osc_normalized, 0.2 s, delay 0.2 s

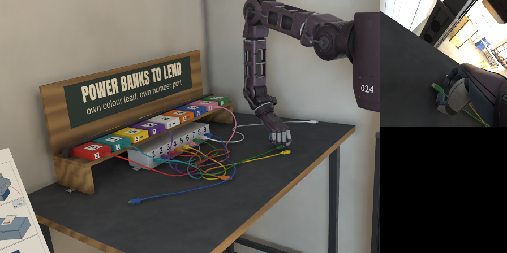R 62 -398 847, 1 0 -100, -4 100 0, 11, tips 14 23 90, 15 56 91, 5 37 63, -8 33 56, -18 33 50. Base. Camera 936 563 1322, -47 -83 -29, -85 51 -9

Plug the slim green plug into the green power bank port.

[0.001, 0.000, -0.012, 0.000, 0.000, 0.000, 0.73, 0.000, 0.000, 0.000, 0.000, 0.000, 0.000, 0.000, 0.000, 0.000, 0.000, 0.000, 0.000, 0.000, 0.000, 0.000, 0.000, 0.000, 0.000]
